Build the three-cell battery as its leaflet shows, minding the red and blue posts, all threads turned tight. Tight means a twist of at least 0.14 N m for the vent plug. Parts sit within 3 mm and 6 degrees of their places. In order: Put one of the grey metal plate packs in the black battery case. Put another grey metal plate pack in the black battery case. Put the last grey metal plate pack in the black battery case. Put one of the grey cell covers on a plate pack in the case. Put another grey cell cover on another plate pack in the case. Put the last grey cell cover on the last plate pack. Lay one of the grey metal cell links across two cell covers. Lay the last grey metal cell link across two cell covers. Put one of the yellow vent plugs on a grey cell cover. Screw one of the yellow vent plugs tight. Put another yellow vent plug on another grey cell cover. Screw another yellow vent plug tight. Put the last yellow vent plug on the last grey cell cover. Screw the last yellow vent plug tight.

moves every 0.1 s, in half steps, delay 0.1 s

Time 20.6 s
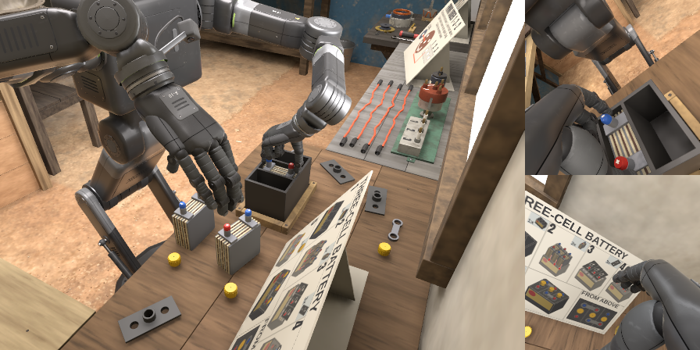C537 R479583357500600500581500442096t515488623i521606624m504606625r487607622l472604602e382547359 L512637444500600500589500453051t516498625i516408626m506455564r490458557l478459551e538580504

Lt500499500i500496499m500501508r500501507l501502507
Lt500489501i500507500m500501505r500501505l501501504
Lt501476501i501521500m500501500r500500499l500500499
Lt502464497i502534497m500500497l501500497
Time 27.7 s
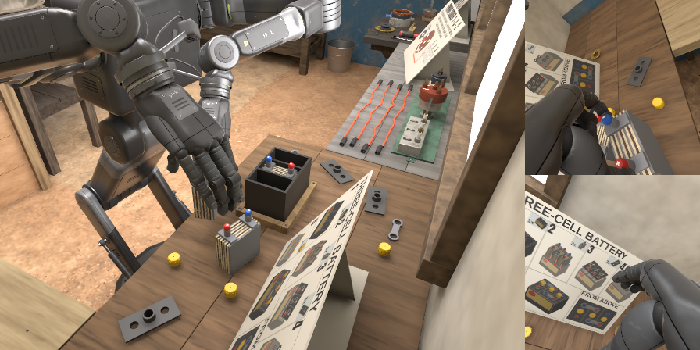C537 R479583357500600500581500442096t515488623i521606624m504606625r487607622l472604602e382547359 L472617417500600500508500600046t514494625i513413625m506455563r490457556l478458551e534556493

L531456516500460500500e498474508
L532460517502460499500e497472507
L535462518502460499500e498472508
L536464520500460500500e496472509
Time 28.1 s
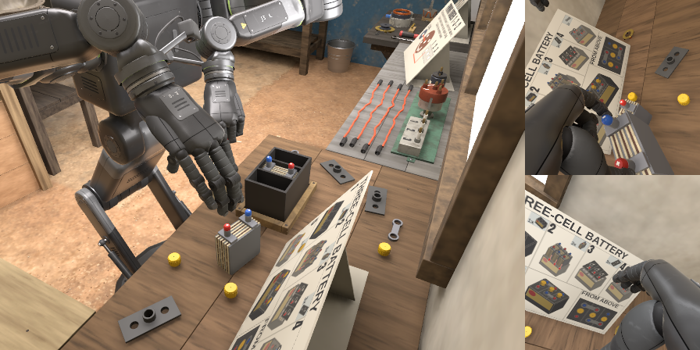C537 R479583357500600500581500442096t515488623i521606624m504606625r487607622l472604602e382547359 L478610419500600500480500598046t514494625i513413625m506455563r490457556l478458551e534551495

L539468520499460498500e498472511
L538472523499460498500e499480510
L541478524502460499500e499482510
L543482522502460499500e499482510
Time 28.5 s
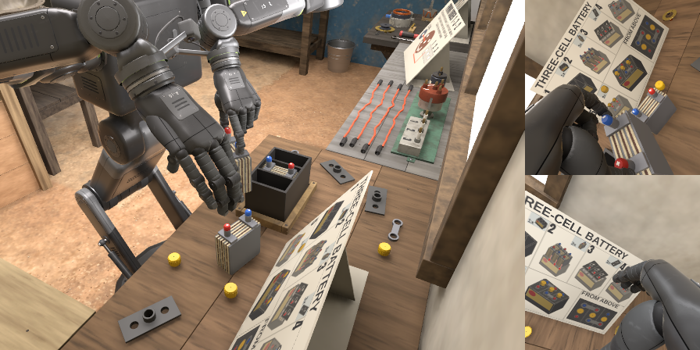C537 R479583357500600500581500442096t515488623i521606624m504606625r487607622l472604602e382547359 L486605423500600500453501588046t514494625i513413625m506455563r490457556l478458551e534547497

L545484521502460499500e498484508
L544484524499460498500e502492511
L545488526499462498500e504494514
L545494526500462500500e504496514
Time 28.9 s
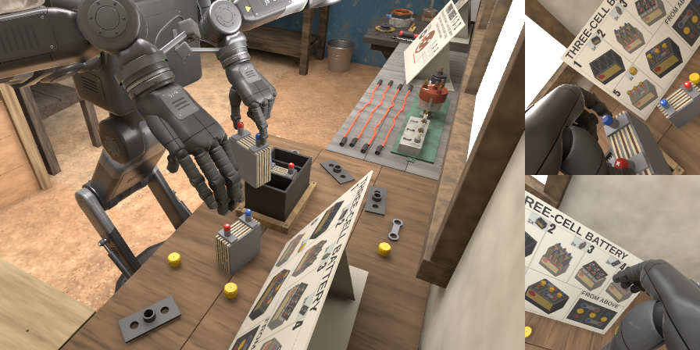C537 R479583357500600500581500442096t515488623i521606624m504606625r487607622l472604602e382547359 L494604426500600500433500574046t514494625i513413625m506455563r490457556l478458551e534545500

L542500521500466500500e500496507
L535504518500470500500e500500504
L527504516502476499500e501502502
L518504513502484499500e500502500
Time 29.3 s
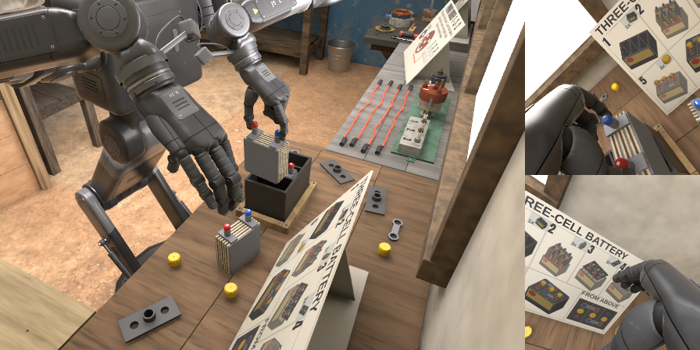C537 R479583358500600500581500442096t515488623i521606624m504606625r487607622l472604602e382547359 L503606431500600500415500553046t514494625i513413625m506455563r490457556l478458551e535546502

L510504508500490500500e500502500
L504502507e499504498
L500496504e498502497
Le499500498
